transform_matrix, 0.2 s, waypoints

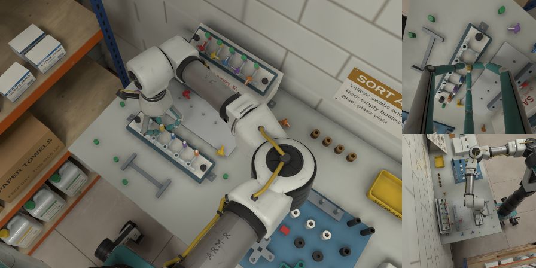R 482 66 58, 0 0 -100, 100 -7 0, 24, tips 0 -19 199, 16 9 200, -16 9 200. Base. Camera 191 -249 1006, 32 20 -92, 54 -84 0
matrix: 0.073 0.997 -0.002 0.482 0.997 -0.073 0.005 0.066 0.004 -0.003 -1.000 0.058; gripper: 0.024; thumb: 0.000 -0.019 0.199; index: 0.016 0.009 0.200; middle: -0.016 0.009 0.200
base: 0.000 0.000 0.000

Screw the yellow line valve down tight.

matrix: -0.502 0.865 -0.002 0.482 0.865 0.502 0.000 0.065 0.001 -0.002 -1.000 0.059; thumb: 0.000 -0.018 0.199; middle: -0.016 0.009 0.199
